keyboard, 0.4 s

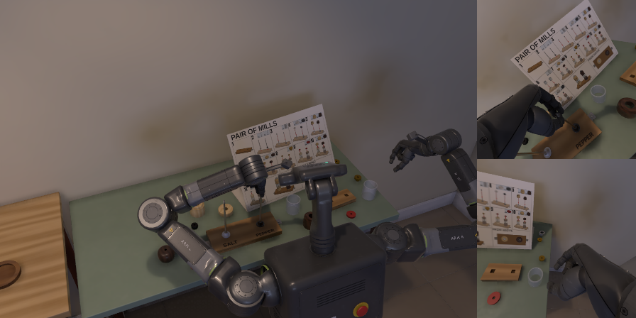R 536 989 1175, -39 92 -2, -6 0 100, 16, tips 15 25 124, 15 69 125, 6 44 74, -10 40 66, -21 39 59. L 54 984 1039, 16 99 2, 17 -1 -99, 3, tips 16 -37 124, 24 -54 126, 6 -56 125, -10 -42 59, -21 -40 53. Base. Camera 1164, -1 63 78, 100 2 0

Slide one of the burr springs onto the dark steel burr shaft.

R> x1 L> a2 f42 i2 l13 x3
